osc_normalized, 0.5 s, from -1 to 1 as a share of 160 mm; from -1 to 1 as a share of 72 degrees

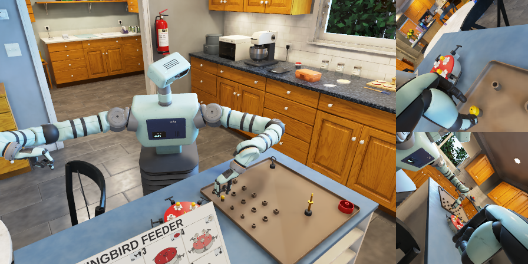R 480 -411 201, 0 43 -91, -1 91 43, 0, tips 18 37 67, 15 40 105, 5 37 63. L 495 220 43, 0 0 -100, -34 94 0, 14, tips 13 -20 105, 13 -58 105, 5 -36 62. Base. Camera 1341 47 752, -89 8 -45, 9 100 -1

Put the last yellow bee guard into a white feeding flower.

[0.000, 0.000, 0.000, 0.000, 0.000, 0.000, 1.00, 0.000, 0.000, 0.000, 0.000, 0.000, 0.000, 0.000, 0.000, 0.000, -0.002, -0.001, -0.085, 0.000, 0.000, 0.000, 0.73, -0.002, -0.026, 0.005, 0.000, 0.011, 0.000, 0.000, 0.000, 0.000, 0.000, 0.000, 0.000]
